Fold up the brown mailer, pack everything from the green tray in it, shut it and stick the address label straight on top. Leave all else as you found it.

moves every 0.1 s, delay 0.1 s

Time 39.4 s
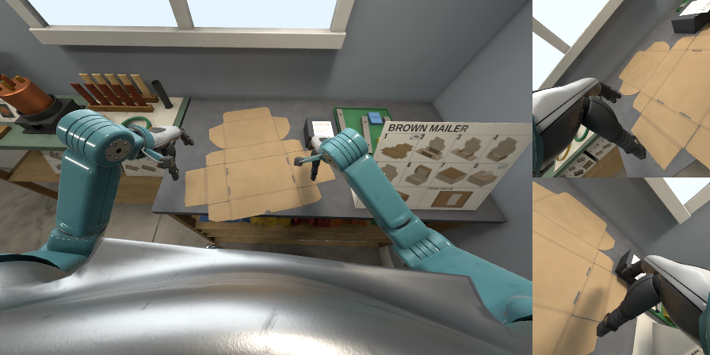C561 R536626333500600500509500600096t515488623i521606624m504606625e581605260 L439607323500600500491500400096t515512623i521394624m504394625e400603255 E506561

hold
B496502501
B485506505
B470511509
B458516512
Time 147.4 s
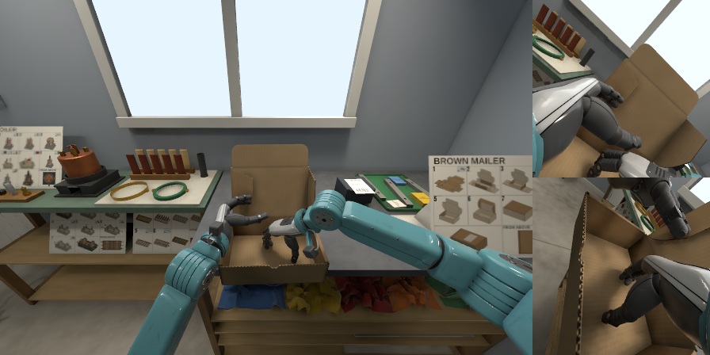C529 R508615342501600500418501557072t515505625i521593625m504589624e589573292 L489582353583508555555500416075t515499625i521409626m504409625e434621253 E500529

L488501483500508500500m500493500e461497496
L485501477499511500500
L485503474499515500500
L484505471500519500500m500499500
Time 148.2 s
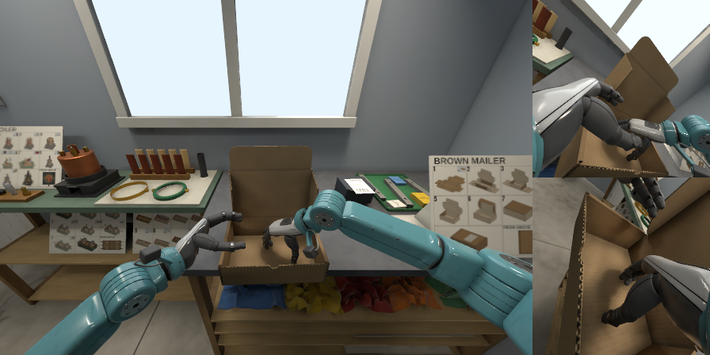C529 R508615342501600500418501557072t515504625i521593625m504589624e589573292 L479584331599508514514501401077t515499625i521408625m504404625e389603249 E500529

hold
hold
hold
hold
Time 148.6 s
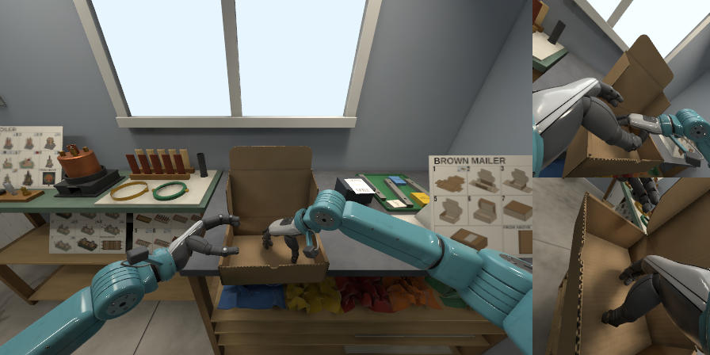C529 R508615342501600500418501557072t515504625i521593625m504589624e589573292 L478584330599508511511500401076t515499625i521408625m504407625e386600249 E500529

hold
R503503499m500503501 L500501501503507507500t500496500i500506500m500505500e484474514
R503492500497499498500t500497500i500499501 L499501502506514514500e473451526
R503481501t500497500i500500501m500503501 L494500505507516518500t500496500i500506500m500505500e477448526
R502468501499497500500i500501500 L493500504508517520500t500496500i500504500m500505500e491468520
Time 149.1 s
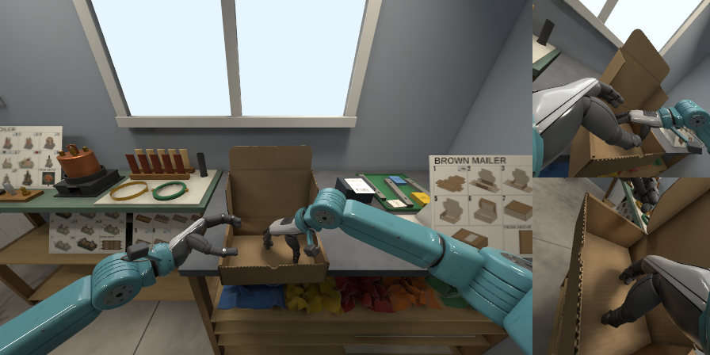C529 R509612341503600498418503557075t515502625i521592625m504592625e589571292 L478585329598520499498506400068t515496625i521413625m504411625e378585256 E500529

R503462501500496500500 L495499502509519521500t500496500e502485519
R511466498500490500500 L497499501510522522500t499500500m500501500
R521473492500481501500 L497498502511524524500t500494500i500505500m500502500
R532480486500473502500 L497499502512525525500t500498500i500500501m500501500
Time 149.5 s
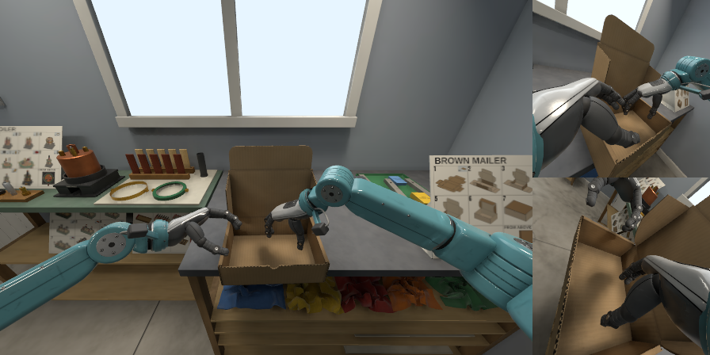C529 R513598341503600499412503547078t515500625i521593625m504593625e593565292 L475586329583551478467513407062t515493625i521416625m504415625e381580266 E500529

R540485485501468502500 L498501502512525525500t500496500i500502500m500502500
R543493489500470502500 L498502502513525525500t500501500i500498500m500499500
R542499495499475501500 L498502501514525524500m500499500
R530503499499484500500 L499503502515525522500i500498500m500499500
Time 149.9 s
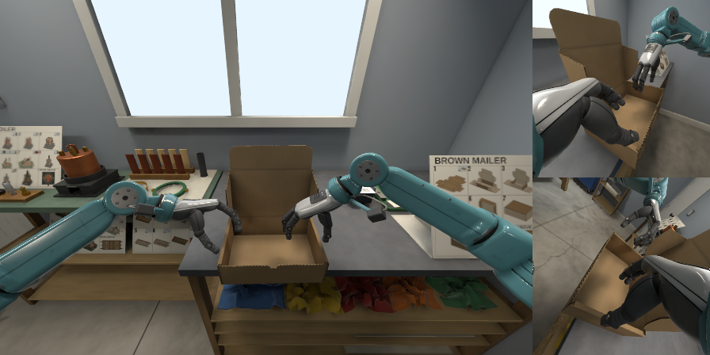C529 R529593336500600500400500507078t515500625i521593625m504593625e600564287 L473587330549580466432511428058t515490625i521417625m504416625e389573279 E500529

R514502500500493500500 L499505502517526520500
L499507503518528516500
L499509504520529512500
L499510504521529510500e511493509
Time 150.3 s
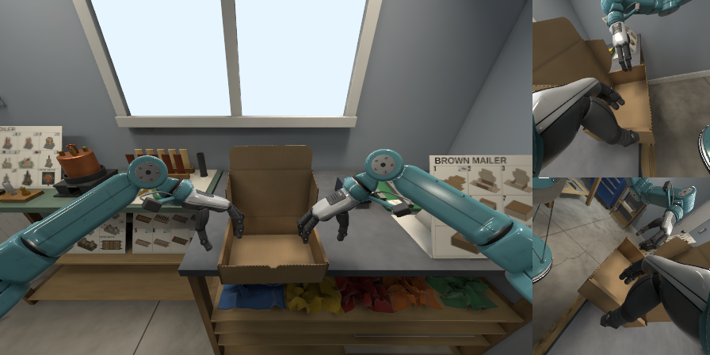C529 R534593336499600500400499497078t515500625i521593625m504593625e601564287 L471590331513596476408503462060t515491625i521416625m504416625e397569287 E500529

L499510504521529508500e508494506
L499507503515522506500
L500505502507510503500
L500502501
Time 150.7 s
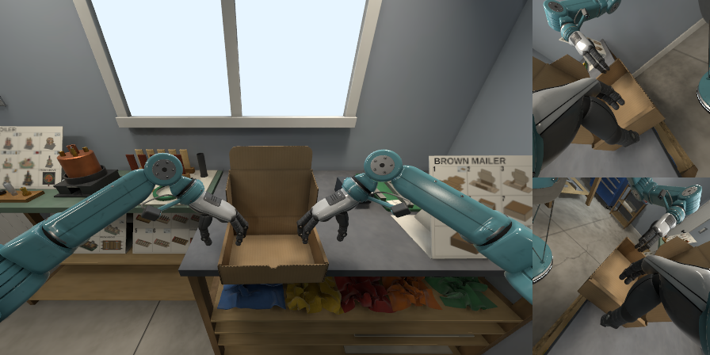C529 R534594336500600500400500497078t515500625i521593625m504593625e601565287 L470594334499600499400499496060t515491625i521416625m504416625e399567289 E500529

L500500500500500500500
hold
L500500500
hold
L500500499
R501500499
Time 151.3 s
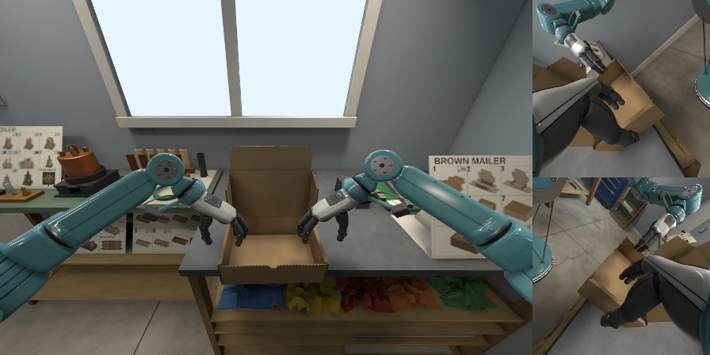C529 R534594336500600500400500497078t515500625i521593625m504593625e601565287 L470594334498600499400498497060t515491625i521416625m504416625e399567289 E500529

L500500499
hold
hold
R500501500t500499500i500499500 L500501500i500501500
R499505499t500503500i500494500m500495500 L499505501500501500500t500496500i500505500m500505500
